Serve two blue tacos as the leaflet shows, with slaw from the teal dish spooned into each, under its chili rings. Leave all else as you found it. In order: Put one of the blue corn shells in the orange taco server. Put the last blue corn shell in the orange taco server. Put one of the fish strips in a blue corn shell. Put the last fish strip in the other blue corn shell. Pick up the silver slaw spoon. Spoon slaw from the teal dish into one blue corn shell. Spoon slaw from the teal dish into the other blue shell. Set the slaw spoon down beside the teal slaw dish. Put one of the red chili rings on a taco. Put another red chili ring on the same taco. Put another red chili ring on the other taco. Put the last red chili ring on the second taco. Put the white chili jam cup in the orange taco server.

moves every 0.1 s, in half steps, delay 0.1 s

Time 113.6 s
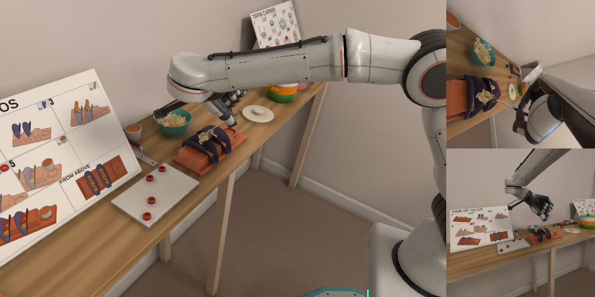C538 R517618439557579520490482598000t525555655i526576657m509563595r486559584l469557577e588546368

R478486502497500467500m500500498
R477488501497500467500m500500499
R474490502499502468500i501497498l501500500
R473492504499502468500m500500501r500500501l501499501
R478496504498500474500t500502499m500500502
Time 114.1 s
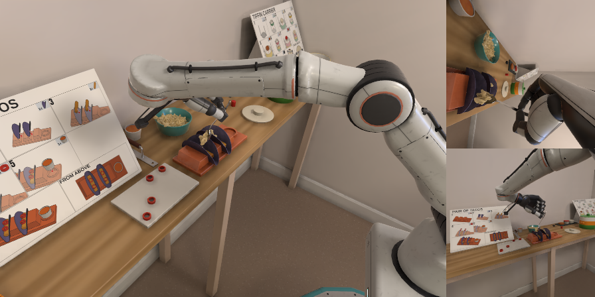C538 R511613439578560518487488598000t524554655i527576657m509563593r486559583l469558575e571561371

R486498502497500480500
R494496499499500488500l501500501
Rm500500501r500500501
hold
R504500502
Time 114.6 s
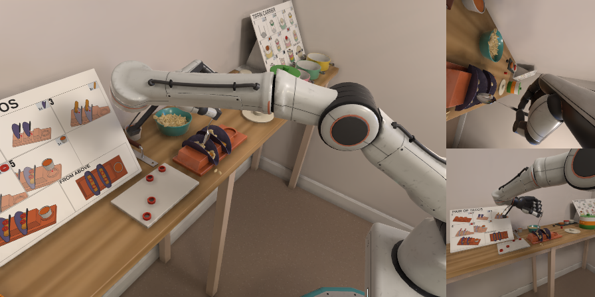C538 R508612439585551517485491599000t525554655i527576657m509562595r486559585l470557577e563573372

hold
hold
hold
R504498500
hold
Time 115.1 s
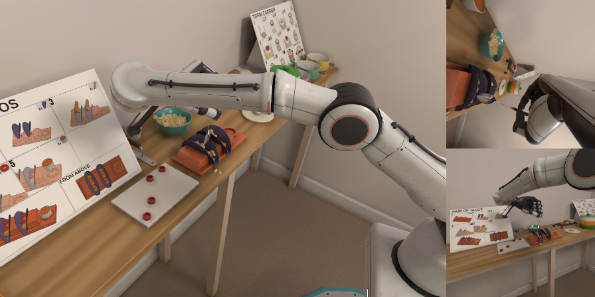C538 R509613439585550517485491599000t525554655i527576657m509562595r486559585l470557577e563573372

hold
hold
R505482503501500512500
R510466507501502523500t500503499
R510468523504508531500m500500499r499500499
R505486541505512534500l500500499
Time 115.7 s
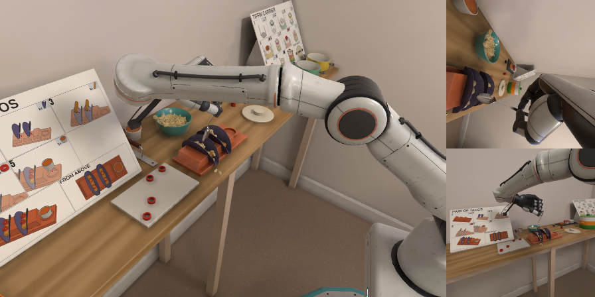C538 R509610440581557517487489599000t525554655i527576657m509562595r486559585l470557577e566568372

R502502553503516533500
R502510557503518533500
R501518559503518533500
R502520557506518532500
R503520556506518532500
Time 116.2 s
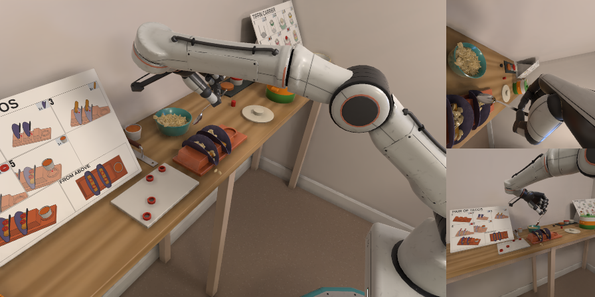C538 R509612453562578508506484599000t524554655i527576657m509562594r485559584l469557576e569567380

R502522557505518534500
R500526556505518534500
R501530555506518532500
R503534556506518532500
R503536556505518534500
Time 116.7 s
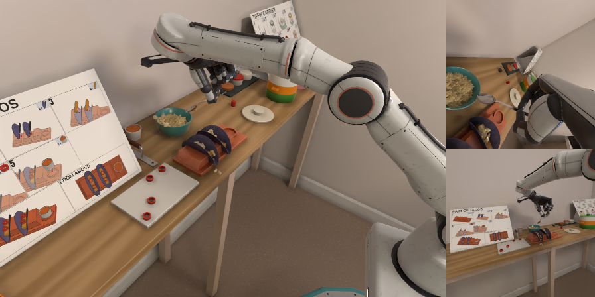C538 R507620468537593503528485595000t524554655i527576657m509562594r485559584l469557576e572568388

R502538553505518534500
R502540553506518535500
R503544554506518535500
R503546554506518532500
R503550554506518532500
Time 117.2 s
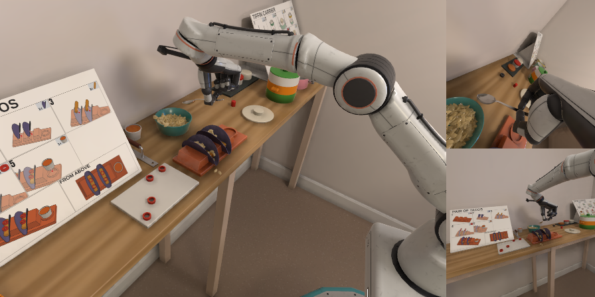C538 R506632483508600503548493587000t524554655i527576657m509562594r485559584l469557576e577566394

R502554553505518534500
R504558549505518534500
R504562545505516530500
R502562530505510521500
R500556513503504511500
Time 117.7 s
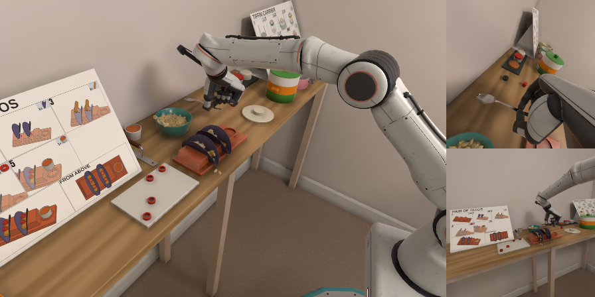C538 R505648498481598508563506578000t524554655i527576657m509562594r485559584l469557576e581566400

R502542501
R504528497
R502514496
R501504498
hold
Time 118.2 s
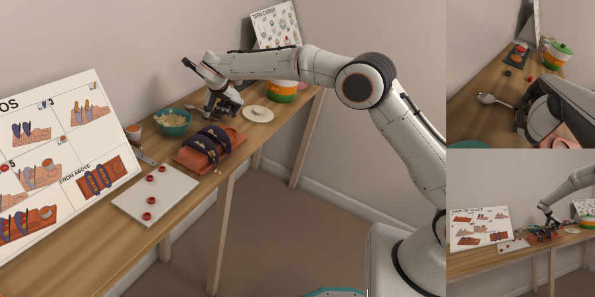C538 R505658500476597510564508577000t524554655i527576657m509562594r485559584l469557576e580568402

hold
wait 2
R502498496
R500498496
Rt501503499
hold
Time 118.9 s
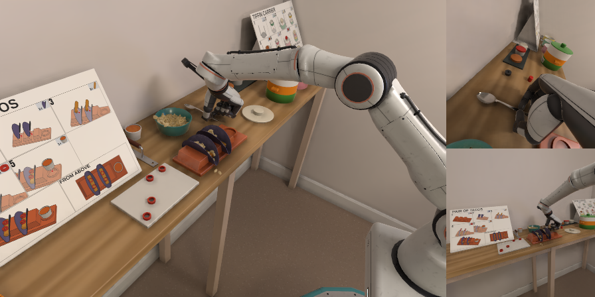C538 R505658500476597510564508577000t524554655i527576657m509562594r485559584l469557576e580568402

hold
Rt501502499i500499499
R503496499t499500500i500499500
Rt500499500i500501500
Rt500498500i500502500
Rt500497500i500503500
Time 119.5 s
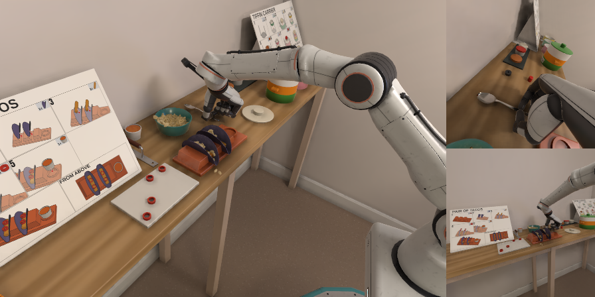C538 R505658500476597510564508577000t524554655i527576657m509562594r485559584l469557576e580568402

Rt500496500i500504500
Rt500494500i499509500m500500503r500500503l500499502
Rt500496500i498507500m500499507l501498506
Ri499504500m500500508
Rm500500507r500500503l501499505
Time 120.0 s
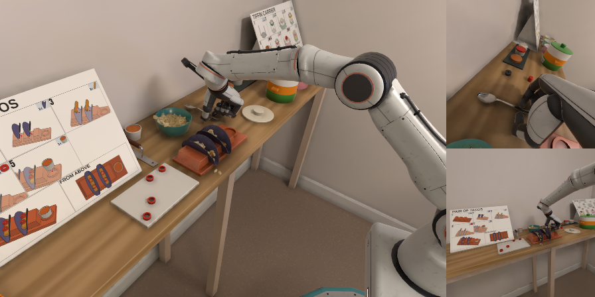C538 R505658500476597510564508577005t524548655i526585657m509562598r486559586l469556579e580568402

Rm500500503r500500503
Rm500500503r500500503l501500502
Rr500500503l501500502
hold
Rr500499502
hold
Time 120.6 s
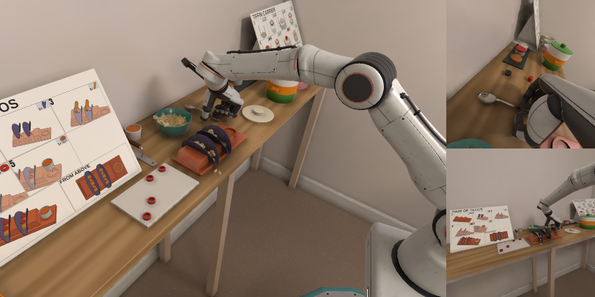C538 R505658500476597510564508577005t524547655i526586657m509562605r486558592l470555585e580568402

Rr500499501
R501484498r500499501
R500460496
R491442477501492498500t500495500i499505499
R479438450501480494500t500494500i499506499
R470448428502470492500
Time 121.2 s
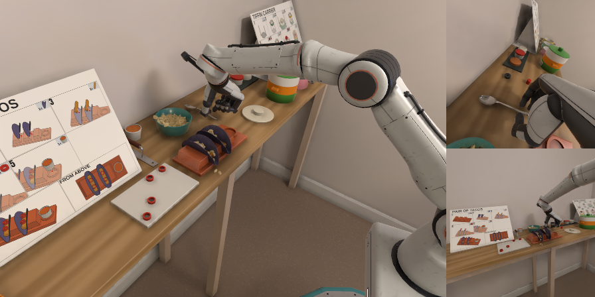C538 R504651498476597509562508578007t524547655i525587657m509562605r486557594l470555585e581565400

R466458419502466492500
R465466416500466491500
R465472416500466491500
R465480416500464491500
R465486416499464493500
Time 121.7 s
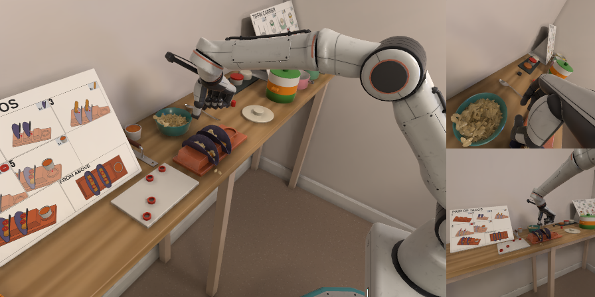C538 R494641477483598505536502593014t524542655i525592656m509562605r486557594l470555585e585554388

R463490415499464493500
R463494415501466494500
R465502416501466494500
R465508416499466493500
R465514416499466493500
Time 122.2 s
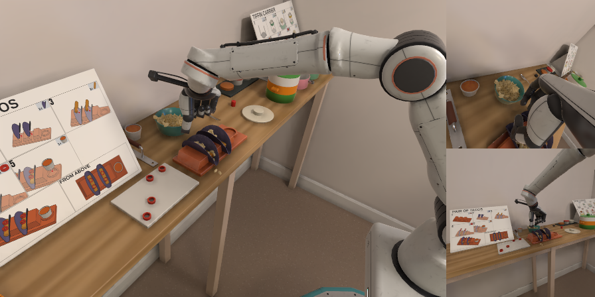C538 R484639453490599501503499600014t524542655i525592656m509562605r486557594l470555585e586549378

R463518415499464493500
R466526419500466491500
R464534418501466494500
R470538428500470496500
R480530447499478497500
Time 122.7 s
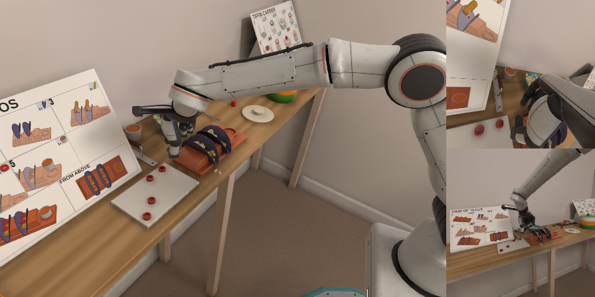C538 R474646431498600500470499596014t524542655i525592656m509562605r486557594l470555585e584549372

R489520469498486499500
R497508489
hold
hold
hold
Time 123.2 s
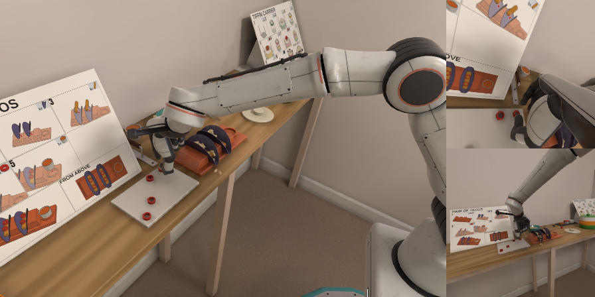C538 R470651423500600500460500591014t524542655i525592656m509562605r486557594l470555585e582550370

hold
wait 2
R504498502
hold
hold
R502498501
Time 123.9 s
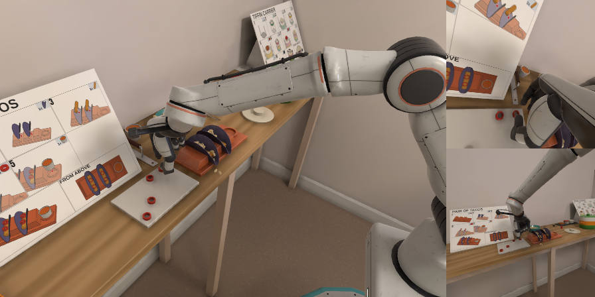C538 R471651423500600500460500592014t524542655i525592656m509562605r486557594l470555585e583550370

hold
R502500501
R504516500
R505528498t500506500i500498500
R504524500t500508500i501492501
R502508501i501489501
R503500499500500500500t500503500i500493500
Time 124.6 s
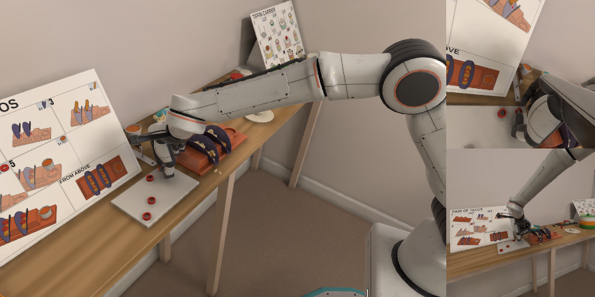C538 R471656423500600500460500591006t524548655i525587657m509562605r486557594l470555585e582551370

R503498499i500494499
Rt500498499i500498498m499500499l500501499
Rt501500498i501496498m500500496r500501496l500501497
Ri501498498m500499495r500500496l501500496
Rt501504498i501496499m500500495r500500496l501501496
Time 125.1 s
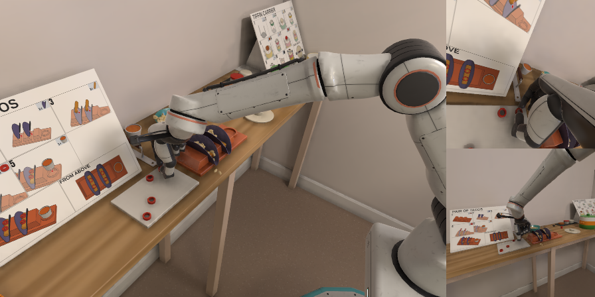C538 R471656423500600500460500591004t525547654i526581656m509562602r486558591l470556582e581551370

R502496501t500504499m500500495r500500496l501501496
R502484501m500500496r500500496l501501496
R504468505500498500500t500504499m500500496r500501496l500501497
R512448520500488500500m500500496r500501496l500501497
R522436536498480499500m500501496l500501497
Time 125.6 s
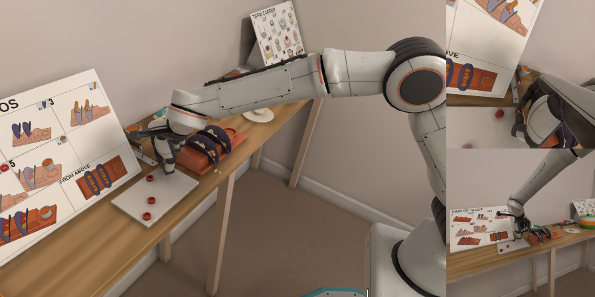C538 R472651424500600500458500591003t525547654i526581657m509562596r486558585l470557577e583550370

R533434549496474498500m500501497r500501497
R540438553496470498500
R547448552496468498500m500501499r499502498l500501499
R553462546498466499500
R558482540496466498500
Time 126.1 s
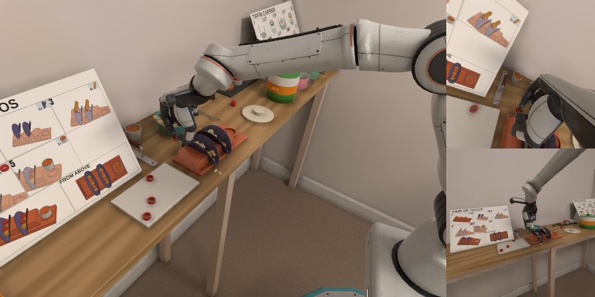C538 R482636436503600498435503576004t525547654i526581657m509563592r486560581l469559574e595543374

R561496534496468498500
R551504527498476499500
R536506517497484501500
R519504508498492499500
R508500502
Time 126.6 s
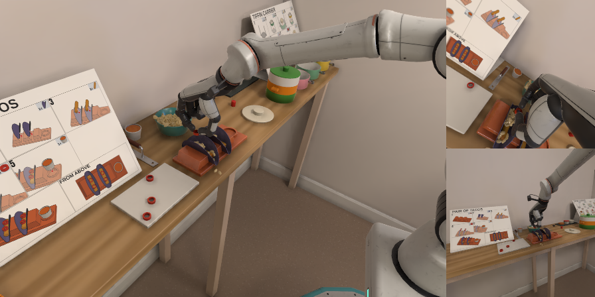C538 R494636443504600497419505559004t525547654i526581657m509563592r485560581l469559574e604538377

hold
hold
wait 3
R501500498
hold
hold
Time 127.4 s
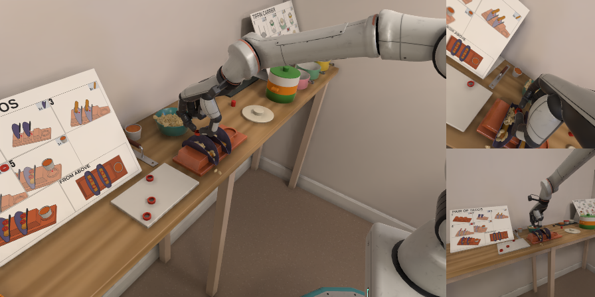C538 R494636443505600497419505559004t525547654i526581657m509563592r485560581l469559574e604538377

hold
R498512499499498502500
R496528500
R497534501
R500528500
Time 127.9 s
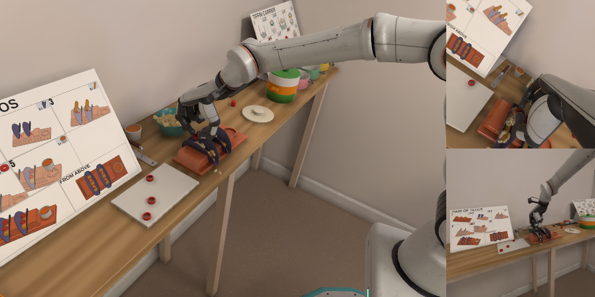C538 R493640443504600497419505558004t525547654i526581657m509563592r485560581l469559574e603539378

R503522499
R503516499
R503508499
hold
hold
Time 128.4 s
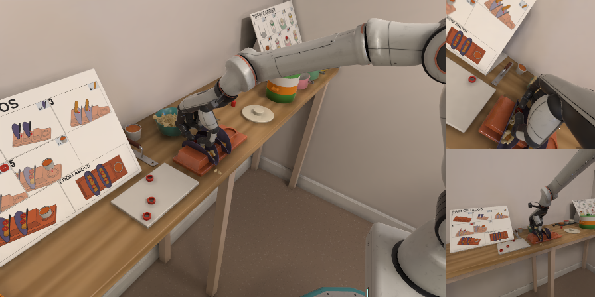C538 R493645443504600497419505558004t525547654i526581657m509563592r485560581l469559574e602540379

hold
Ri500495498
Rt500503499i500498499m500499504r500499502l501499502
Rt500500499i500503500m500497507r500499506l502496505
Rt500499500i499506500m500499512r500498511l500498505
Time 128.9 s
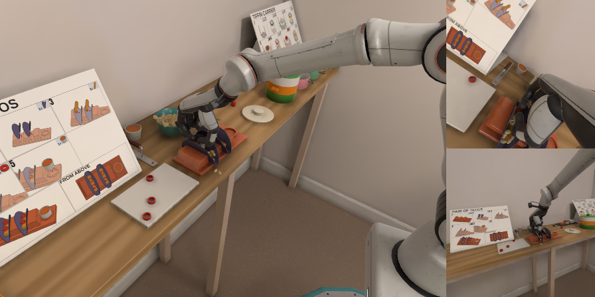C538 R493645443504600497419505558003t524547654i526582657m509562595r486559584l470557576e602540379

Ri499506500l501498508
Rt500498501m500501506r500499507
Rr500500503
Rl500500502
hold
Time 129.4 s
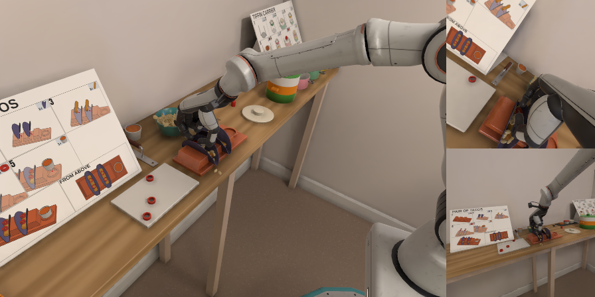C538 R493645443504600497419505558008t524546655i525588657m509562605r486557594l470555584e602540379

hold
R500494500
R499472497
R495452493500496500500t500498500i500502500
R477460475500486500500t500496500i500504500
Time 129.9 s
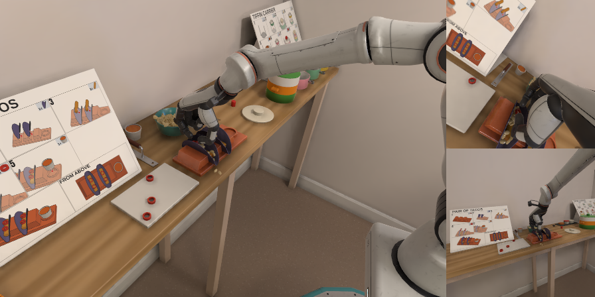C538 R493642443504600497419505558008t524545655i525588657m509562605r486558594l470555585e602540378

R457482453501476503500
R443506436501470503500
R440512434500468504500
R439524432500466504500
R439530432500466504500
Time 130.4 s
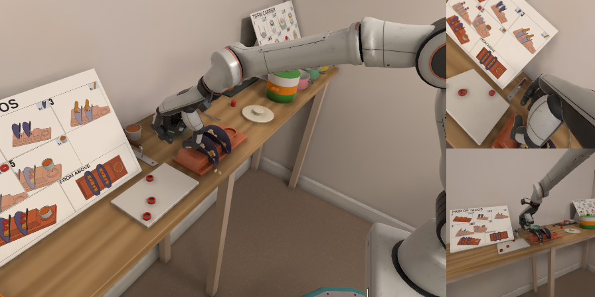C538 R479640429503600499407503537014t524542655i525592657m509562605r486558594l470555585e598541377

R440538434500468504500
R446538440499470506500
R457534453499476506500
R471524469498484504500
R486512484498492504500
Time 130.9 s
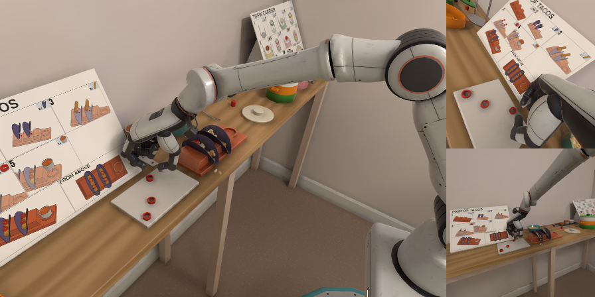C538 R465650414501600501401501510014t524542655i525592657m509562605r486558594l470555585e587548377

hold
hold
hold
hold
hold
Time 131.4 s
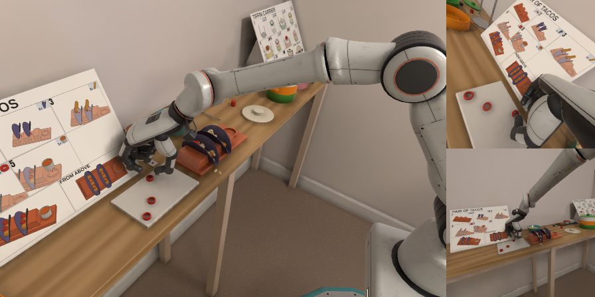C538 R463651413500600500400500508014t524542655i525592657m509562605r486558594l470555585e586549378

R503516499
R504532500t500505500i500497500
R504528500t500507500i501491500
R502510501i501488500
R503500499t500508500i500494500
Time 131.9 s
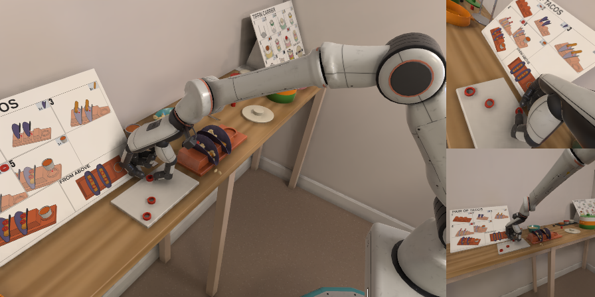C538 R463656413500600500400500508006t524547655i525586657m509562605r486558594l470555585e585550378

Rt500499500i500499499
Rt500499498i500498497m500500499r500500498l501500499
Rt501499498i501496497m500499495r500500496l501501496
Rr500500496
Rt500503499i500497500m500500495r500500496l501501496
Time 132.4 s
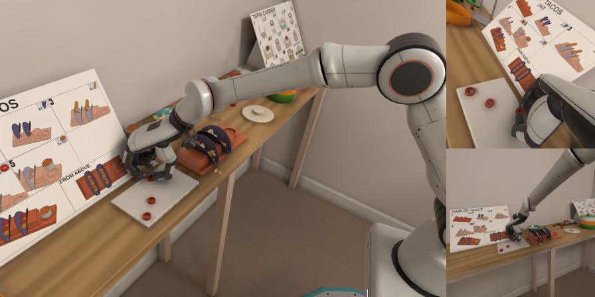C538 R464656413500600500400500508004t525546654i526582655m509561602r486558591l470556582e585550378

Rm500500495r500500496l501501496
R502490501t500504499r500500496
R504476502i500497499m500500496r500501496l500501497
R515456515500506500500i501496499m500501496r500501496l500501497
R532440535499516497500t500503499i500497499
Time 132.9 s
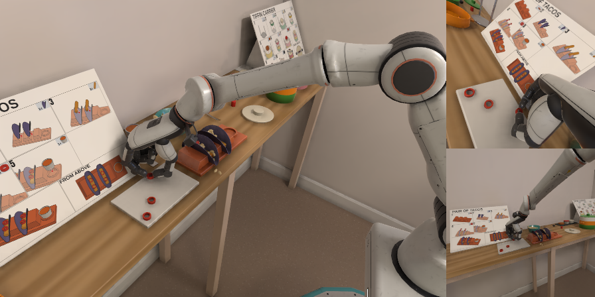C538 R464653413500600500400500509004t524547654i526582657m509561595r486558585l470557577e585550378

R548434550499524497500m500501500r500501499l500500499
R560434558499528497500l500500501
R566444559500530496500
R571456562498532495500i501496498
R580474562498534495500t501505499i501495498m500500499r499501499l501500499
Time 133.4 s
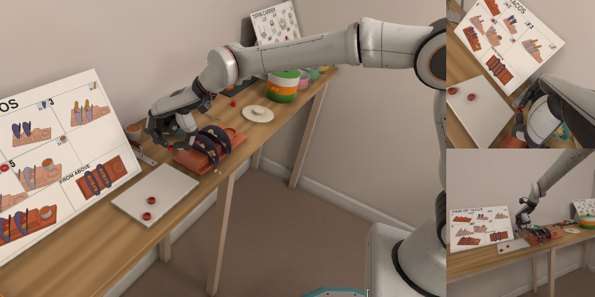C538 R478637427501600498405502532004t524547654i526582657m510563594r486559584l469558576e597542376

R586490561501534494500r499501498
R578502550501530494500m500501498
R558508535500522496500t500504498r500501498l500500499
R536508521500512496500
R516504508
